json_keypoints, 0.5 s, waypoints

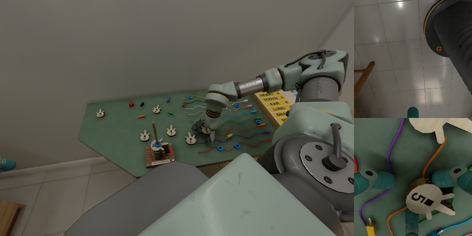R 322 -380 16, 0 0 -100, 87 -50 0, 50, tips 0 -32 137, 29 15 138, -30 15 138. L 348 240 339, 0 0 -100, 0 -100 0, 142, tips 0 82 147, 71 -41 147, -71 -41 147. Base. Head -34 50. Camera 88 -44 597, 53 -36 -77, -56 -83 0
{"right": {"points": [322.6, -380.7, 136.0, 292.1, -363.0, 16.2, 352.6, -397.6, 15.9], "thumb": [0.0, -31.9, 136.8], "index": [29.5, 15.5, 138.2], "middle": [-29.5, 15.4, 137.9]}, "left": {"points": [348.2, 239.7, 459.5, 348.3, 158.7, 339.5, 348.1, 320.8, 339.5], "thumb": [0.0, 82.0, 146.6], "index": [71.1, -41.0, 146.5], "middle": [-71.1, -41.0, 146.5]}, "base": [0.0, 0.0, 0.000], "head": [-0.599, 0.877]}

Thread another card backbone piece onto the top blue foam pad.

{"right": {"points": [340.3, -359.4, 244.3, 319.0, -334.1, 124.3, 361.2, -384.6, 124.2], "thumb": [0.0, -31.8, 136.8], "index": [26.1, 15.2, 137.4], "middle": [-26.0, 14.7, 137.2]}, "left": {"points": [348.1, 239.7, 459.6, 347.9, 158.9, 339.5, 347.7, 321.0, 339.8]}, "base": [0.4, 0.2, -0.001]}
